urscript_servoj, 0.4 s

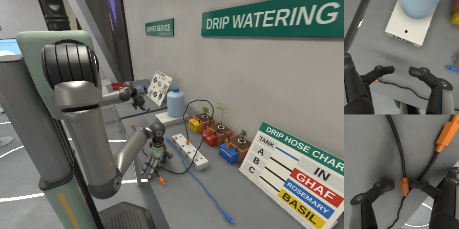R joints -3 14 -49 108 60 -99 144, 325 -87 804, -2 3 -100, -90 -44 1, 28, tips 0 -24 129, 23 101 131, 0 22 131, -23 102 129. L joints -15 24 -18 133 79 -89 55, 401 327 940, 43 13 -89, 29 -96 1, 28, tips 0 23 129, 23 -103 129, 0 -22 130, -23 -102 129. Torso joints 861. Base. Camera 115 -714 1452, 38 80 -46, 90 -44 -3
servoj([-0.0609, 0.2372, -0.8485, 1.8792, 1.0549, -1.7363, 2.5080]) # right
rq_move(198) # right
set_thumb([0.000, -0.024, 0.129]) # right
set_index([0.023, 0.101, 0.131]) # right
set_middle([0.000, 0.022, 0.131]) # right
set_ring([-0.023, 0.102, 0.129]) # right
servoj([-0.2683, 0.4149, -0.3092, 2.3141, 1.3816, -1.5464, 0.9600]) # left
rq_move(199) # left
set_thumb([0.000, 0.023, 0.129]) # left
set_index([0.023, -0.103, 0.129]) # left
set_middle([0.000, -0.022, 0.130]) # left
set_ring([-0.023, -0.102, 0.129]) # left
set_torso([0.861])
set_base([0.000, 0.000, 0.0000])

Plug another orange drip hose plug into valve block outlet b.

servoj([-0.0760, 0.2313, -0.8355, 1.8745, 1.0572, -1.7212, 2.4923]) # right
set_index([0.023, 0.104, 0.128]) # right
set_ring([-0.023, 0.102, 0.130]) # right
set_thumb([0.000, 0.023, 0.128]) # left
set_base([0.000, 0.000, 0.0001])
